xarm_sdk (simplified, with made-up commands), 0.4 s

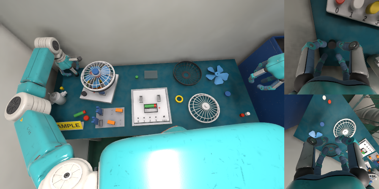R 289 -340 256, 0 1 -100, 12 99 1, 28, tips 0 -21 123, 21 0 123, 0 21 123, -21 0 123. L 570 473 46, 4 -1 -100, -74 -67 -3, 38, tips 0 26 123, 25 0 123, 0 -26 123, -25 0 123. Base. Camera 110 109 694, 38 -3 -93, -12 -99 -2
right.set_servo_cartesian([289.1, -339.8, 256.4, 179.4, 0.1, 173.3])
right.set_gripper_position(191)
right.move_thumb(0.0, -20.6, 123.3)
right.move_index(21.2, 0.0, 123.2)
right.move_middle(0.0, 21.2, 123.1)
right.move_ring(-21.1, 0.0, 123.2)
left.set_servo_cartesian([570.2, 472.8, 46.1, -178.6, -1.8, -47.8])
left.set_gripper_position(255)
left.move_thumb(0.0, 25.7, 122.9)
left.move_index(25.5, 0.0, 123.1)
left.move_middle(0.0, -25.5, 123.1)
left.move_ring(-25.5, 0.0, 123.1)
base.move(0.0, 0.0, 0.0)

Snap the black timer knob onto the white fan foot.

right.set_gripper_position(190)
right.move_index(21.1, 0.0, 123.2)
right.move_middle(0.0, 21.4, 123.4)
right.move_ring(-21.0, 0.0, 123.3)
left.set_servo_cartesian([569.4, 473.2, 24.0, -178.4, -1.3, -47.8])
left.set_gripper_position(258)
left.move_thumb(0.0, 25.9, 122.9)
left.move_index(25.8, 0.0, 123.2)
left.move_middle(0.0, -25.8, 123.2)
left.move_ring(-25.8, 0.0, 123.2)
